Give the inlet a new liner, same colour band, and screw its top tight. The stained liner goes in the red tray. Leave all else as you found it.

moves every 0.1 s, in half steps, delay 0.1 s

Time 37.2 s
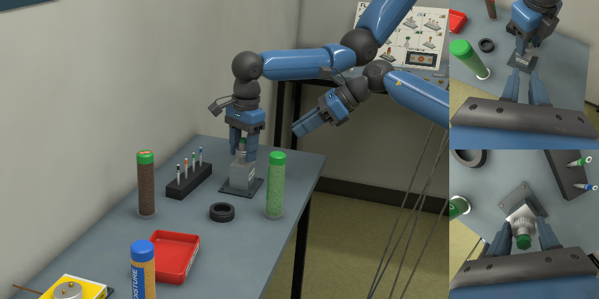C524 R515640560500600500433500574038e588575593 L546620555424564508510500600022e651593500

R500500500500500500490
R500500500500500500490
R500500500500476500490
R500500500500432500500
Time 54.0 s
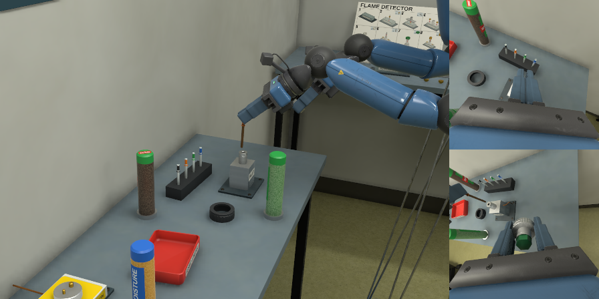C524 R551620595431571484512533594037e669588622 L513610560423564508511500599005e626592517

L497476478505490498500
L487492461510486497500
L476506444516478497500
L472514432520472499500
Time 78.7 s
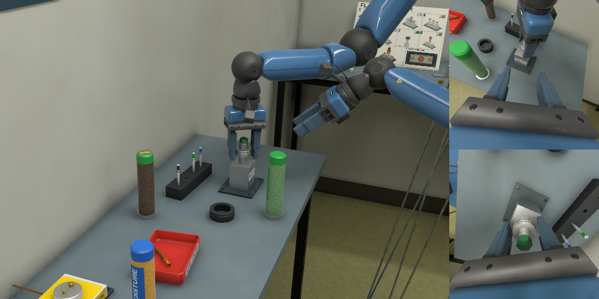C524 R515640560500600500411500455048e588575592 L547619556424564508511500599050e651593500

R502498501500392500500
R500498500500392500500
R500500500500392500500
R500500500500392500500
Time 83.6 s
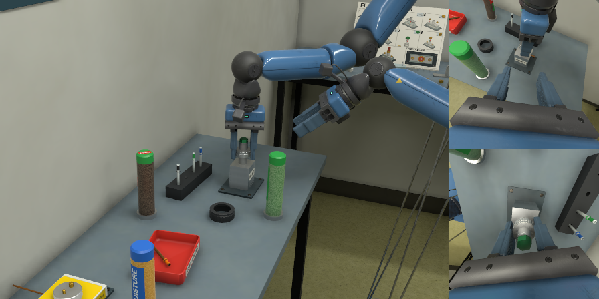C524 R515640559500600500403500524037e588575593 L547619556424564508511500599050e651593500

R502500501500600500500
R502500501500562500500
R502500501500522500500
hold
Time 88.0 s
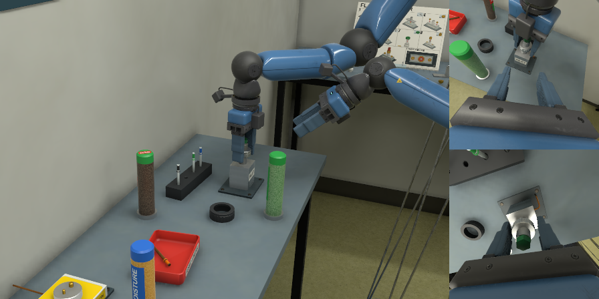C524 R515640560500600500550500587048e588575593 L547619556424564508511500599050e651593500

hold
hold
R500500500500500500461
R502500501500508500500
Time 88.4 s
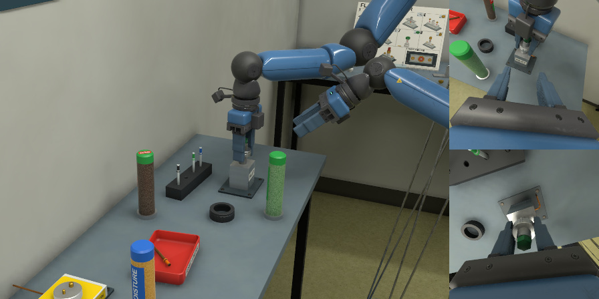C524 R515640559500600500549500587037e588575593 L547619556424564508511500599050e651593500

R502500501500548500500
R502500501500588500500
R502500501500604500500
R502500501500608500500
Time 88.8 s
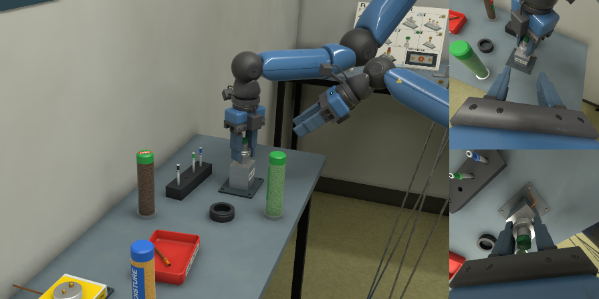C524 R515640559500600500583500556037e588575593 L547619556424564508511500599050e651593500

R502500501500610500500
R502500501500608500500
R502500501500608500500
R502500501500610500500
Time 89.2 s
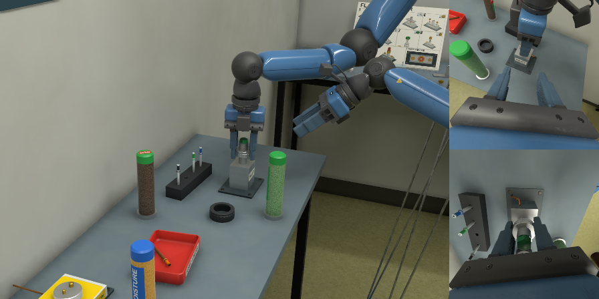C524 R515640559500600500594500466037e588575593 L547619556424564508511500599050e651593500

R502500501500610500500
R502500501500608500500
R502500501500608500500
R502500501500608500500
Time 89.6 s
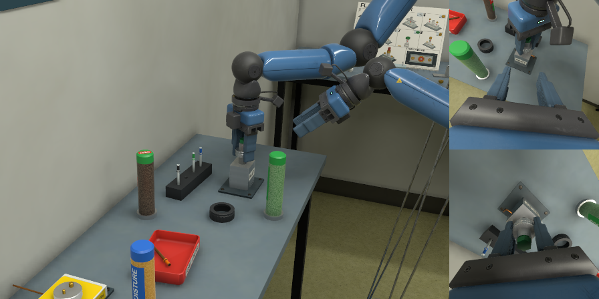C524 R515640559500600500538500407036e588575593 L547619556424564508511500599050e651593500

R502500501500608500500
R502500501500608500500
R502500501500608500500
R502500501500610500500
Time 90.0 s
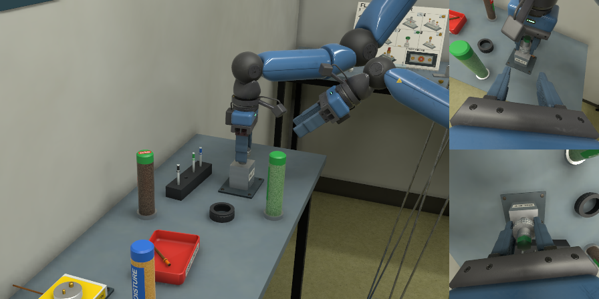C524 R515640559500600500457500410036e588575592 L547619556424564508511500599050e651593500

R502500501500610500500
R502500501500608500500
R502500501500608500500
R502500501500608500500
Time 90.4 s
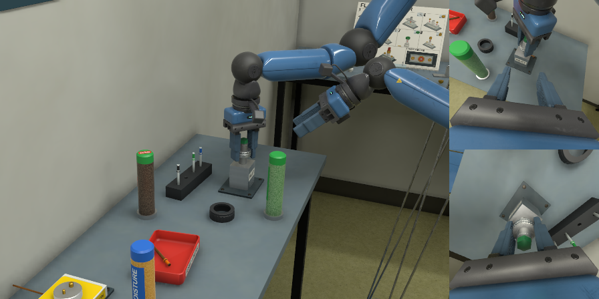C524 R515640559500600500404500472036e588575592 L547619556424564508511500599050e651593500

R502500501500608500500
R502500501500610500500
R502500501500610500500
R502500501500600500512
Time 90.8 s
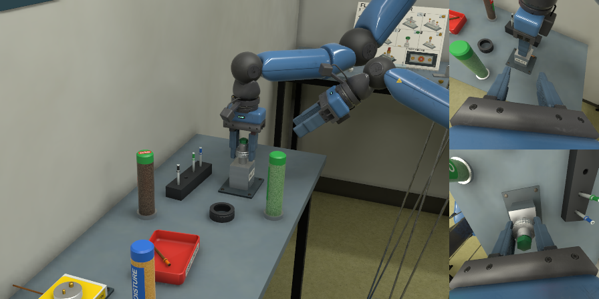C524 R515641559500600500415500553036e587575592 L547619556424564508511500599050e651593500

R502500501500562500500
hold
hold
hold
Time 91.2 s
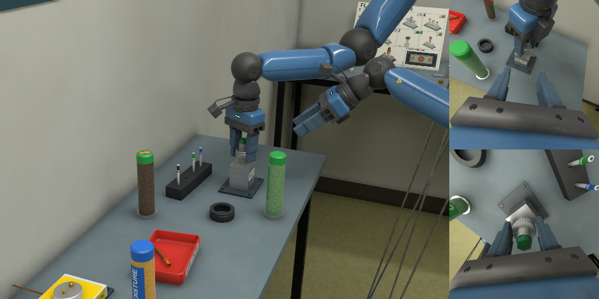C524 R515641560500600500433500574048e588575593 L547619556424564508511500599050e651593500

hold
R500498500500492500500
R500498500500454500500
R500500500500414500500
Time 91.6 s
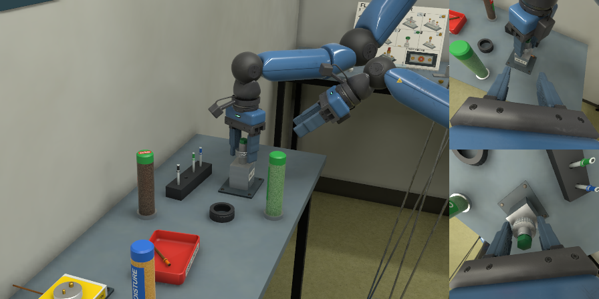C524 R515640560500600500422500563048e588575593 L547619556424564508511500599050e651593500

R500500500500396500500
R500498500500392500500
R500498500500390500500
R500500500500392500500
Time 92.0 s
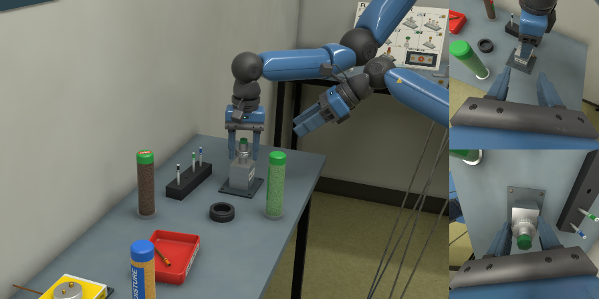C524 R515640560500600500401500485048e588575592 L547619556424564508511500599050e651593500

R500500500500392500500
R500500500500392500500
R500500500498392499500
R500500500500392500500
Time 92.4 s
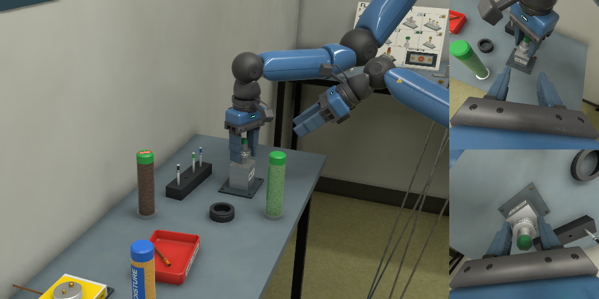C524 R515641559500600500444500417048e588575593 L547619556424564508511500599050e651593500

R500498500500392500500
R502498501500392500500
R500500500500392500500
R500500500500392500500
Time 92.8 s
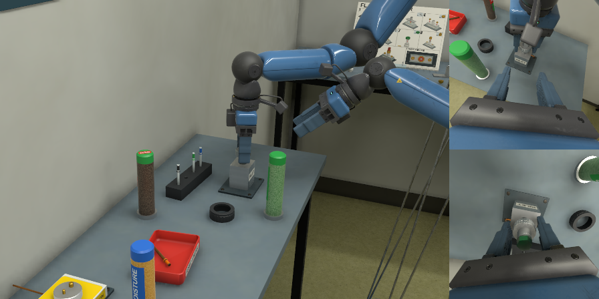C524 R515641560500600500524500403048e588575593 L547619556424564508511500599050e651593500

R500498500500390500500
R502500501500390500500
R500500500500392500500
R500500500500400500500
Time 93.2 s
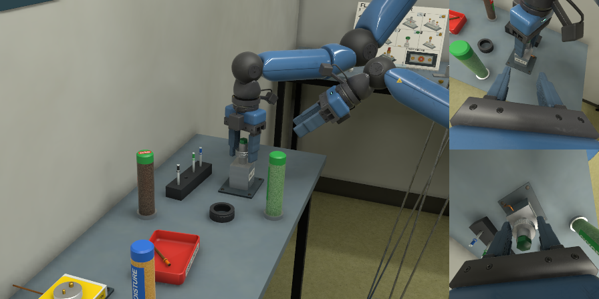C524 R515641560500600500589500454048e588575593 L547619556424564508511500599050e651593500

R500500500500438500500
hold
R500498500
R500498500500500500460
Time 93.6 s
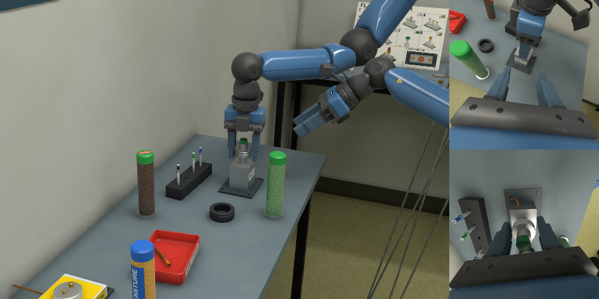C524 R515640560500600500598500479048e588575593 L547619556424564508511500599050e651593500

R500500500500500500460
R500500500500500500460
R500498500500500500460
hold
hold
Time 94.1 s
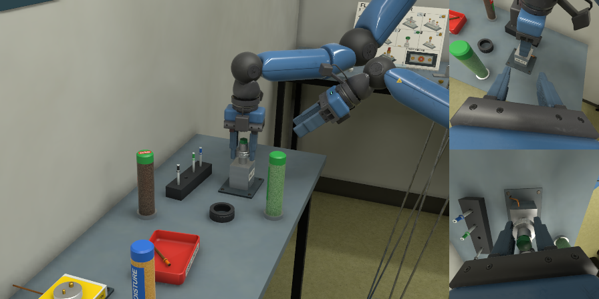C524 R515641560500600500598500479037e588575593 L547619556424564508511500599050e651593500

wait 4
R502498501500542500500
R502498501500586500500
R502500501500600500500
R502500501500600500500
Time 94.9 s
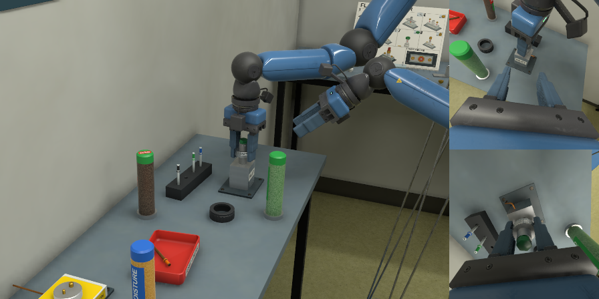C524 R515641560500600500575500434036e588575593 L547619556424564508511500599050e651593500

R502500501500600500500
R502500501500600500500
R502500501500600500500
R502500501500600500500
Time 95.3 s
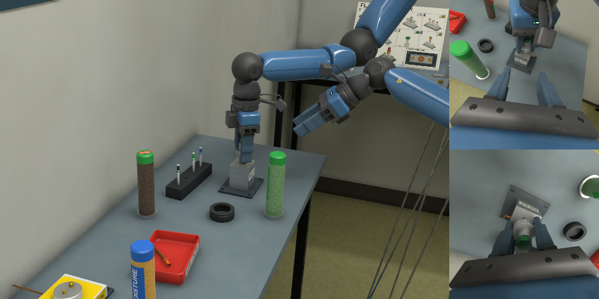C524 R515641559500600500507500400036e588576593 L547619556424564508511500599050e651593500

R502500501500602500500
R502500501500602500500
R502500501500600500500
R502500501500600500500
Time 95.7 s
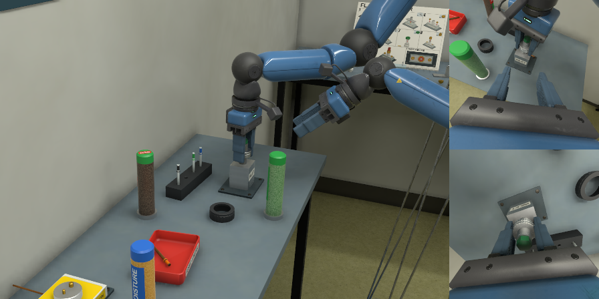C524 R515641559500600500443500418036e588575593 L547619556424564508511500599050e651593500

R502500501500600500500
R502500501500600500500
R502500501500600500500
R502500501500598500500
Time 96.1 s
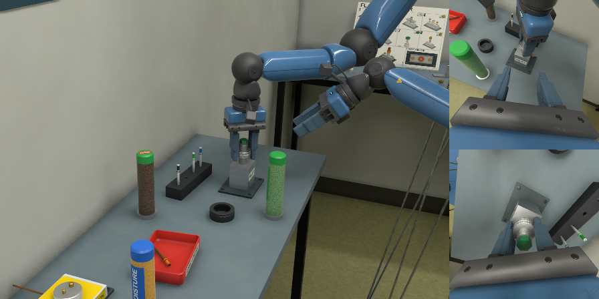C524 R515641559500600500400500491036e588575592 L547619556424564508511500599050e651593500

R502500501500582500500
R502500501500562500500
R502498501500546500500
R502498501500534500500
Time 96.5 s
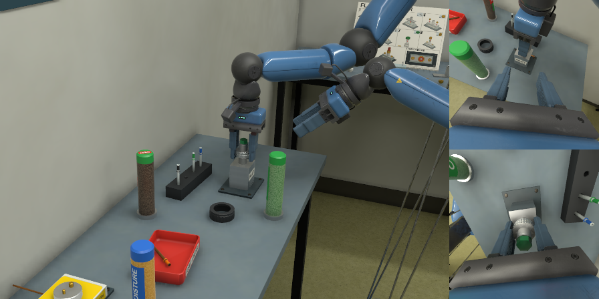C524 R515641559500600500407500538038e588575592 L547619556424564508511500599050e651593500

R502498501500520500500
R502500501500510500500
hold
hold
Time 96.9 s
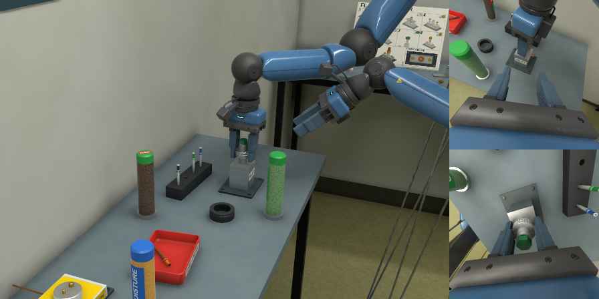C524 R515641560500600500411500545037e588575592 L547619556424564508511500599050e651593500

R502500501500502500515
hold
hold
hold
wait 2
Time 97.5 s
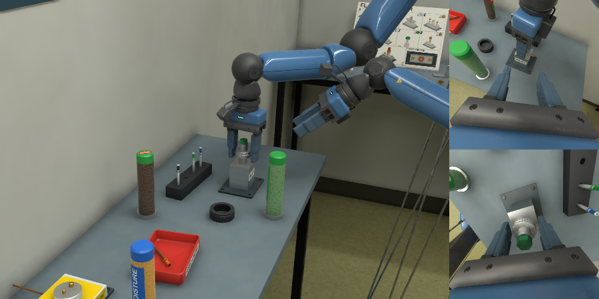C524 R515641560500600500411500546052e588575593 L547619556424564508511500599050e651593500

R498492499
R498482499
R500464500
R502442501
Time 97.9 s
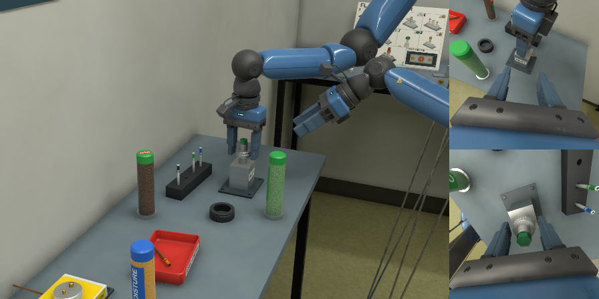C524 R515637560500600500411500546052e588576593 L547619556424564508511500599050e651593500

R501430503
R502430505499502504500
R510444521497502509503
R519468541494504517500
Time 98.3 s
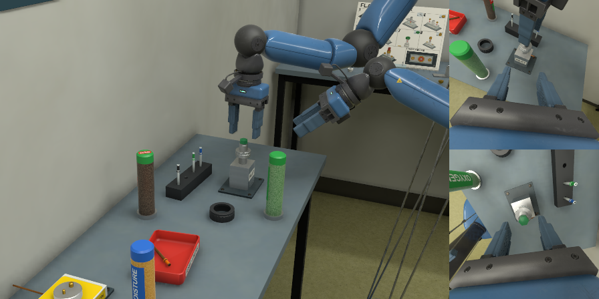C524 R516622562496600499412497547052e590578594 L547619556424564508511500599050e651593500

R526484556491506524507
R533490566491506531500
R538492569489508534511
R542494565489508534500
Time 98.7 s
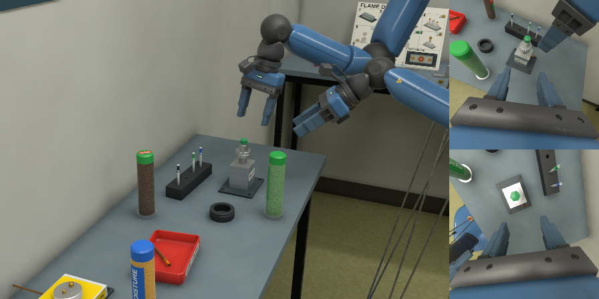C524 R523619575474596492417481552063e610589605 L547619556424564508511500599050e651593500

R549494558489508534503
R555494554489508534500
R559492547490508533504
R565492539490506533500
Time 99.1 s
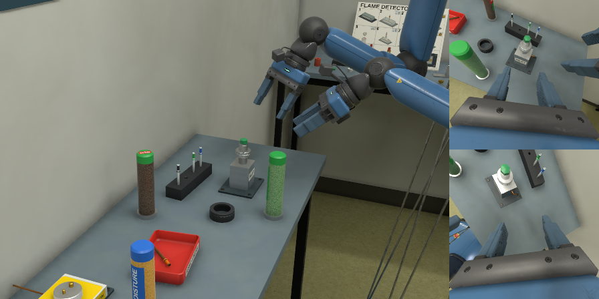C524 R535617587449585487427466559070e637594615 L547619556424564508511500599050e651593500

R566492535490506533503
R564492530488508532500
R551492523490506526500
R535494515496504518500
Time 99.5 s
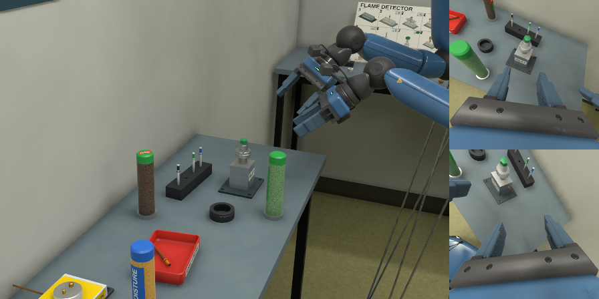C524 R548615594430570483439455566073e665589622 L547618556424564508511500599050e651593500

R519498507497502508500
R506500502499500502500
hold
hold
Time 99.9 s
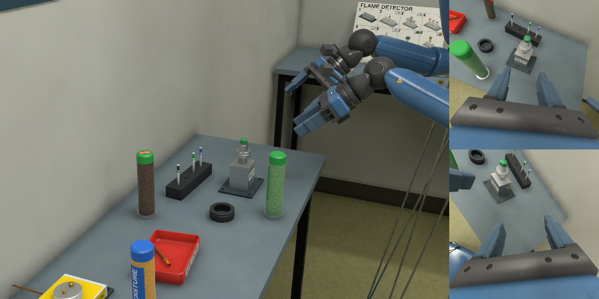C524 R551615595428567483442454567073e670588623 L547619556424564508511500599050e651593500

hold
hold
hold
hold
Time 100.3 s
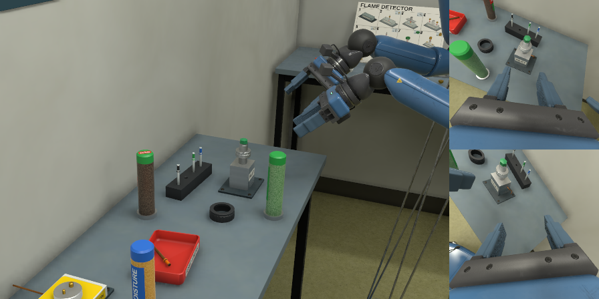C524 R551615595428567483441454566073e670588623 L547618556424564508511500599050e651593500

hold
hold
hold
R500500500
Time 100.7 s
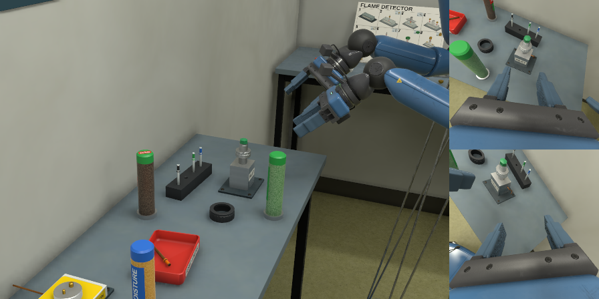C524 R551615595428567483441454566073e670588623 L547619556424564508511500599050e651593500

hold
hold
hold
hold
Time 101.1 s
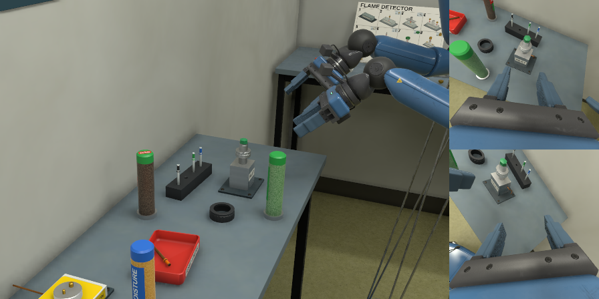C524 R551615595428567483441454566073e670588623 L547619556424564508511500599050e651593500

done
